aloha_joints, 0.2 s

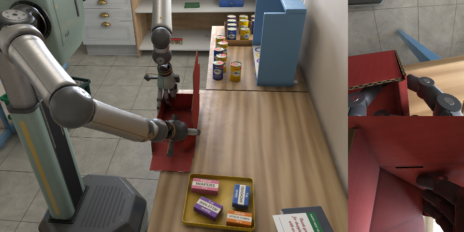R joints 74 48 -124 100 7 1 -35, 537 -78 836, 38 73 -56, -92 34 -18, 50, tips 0 -37 145, 23 22 143, 0 30 147, -23 30 147. L joints 96 14 -126 107 -68 -8 82, 439 128 850, 7 21 -98, 16 96 22, 12, tips 0 6 143, 23 -96 134, 0 -23 150, -23 24 81. Torso joints 780. Base. Camera 647 -1095 1642, -13 80 -58, 99 12 -5
[1.674, 0.247, -2.193, 1.874, -1.183, -0.131, 1.430, 0.10, 0.000, 0.006, 0.143, 0.023, -0.096, 0.134, 0.000, -0.023, 0.150, -0.023, 0.024, 0.081, 1.286, 0.829, -2.161, 1.740, 0.126, 0.020, -0.606, 0.39, 0.000, -0.037, 0.145, 0.023, 0.022, 0.143, 0.000, 0.030, 0.147, -0.023, 0.030, 0.147, 0.780, 0.000, 0.000, 0.000]

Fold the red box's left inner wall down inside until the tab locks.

[1.643, 0.220, -2.228, 1.799, -1.166, -0.095, 1.427, 0.08, 0.000, 0.006, 0.143, 0.022, -0.096, 0.134, 0.000, -0.022, 0.150, -0.023, 0.019, 0.098, 1.273, 0.823, -2.167, 1.726, 0.127, 0.009, -0.611, 0.37, 0.000, -0.034, 0.145, 0.023, 0.030, 0.146, 0.000, 0.030, 0.147, -0.023, 0.030, 0.147, 0.775, 0.000, 0.000, 0.000]
